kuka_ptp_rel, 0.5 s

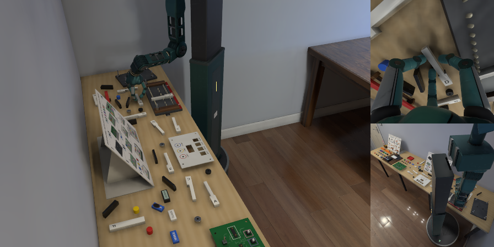R joints -72 -8 106 -40 -93 -99, 227 223 19, 0 0 -100, -98 22 -1, 31, tips 0 -23 152, 20 12 152, -21 12 152. Torso joints 756. Base. Camera -791 1507 954, 39 -72 -58, -89 -46 -3

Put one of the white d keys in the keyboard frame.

PTP_REL {A1 0.00, A2 -0.01, A3 -0.15, A4 0.00, A5 0.11, A6 0.10}
GRIP(21.7)
SET_thumb({thumb_x 0.0, thumb_y 4.0, thumb_z 0.0})
SET_index({index_x -3.8, index_y -1.6, index_z -0.2})
SET_middle({middle_x 4.2, middle_y -1.9, middle_z 0.0})
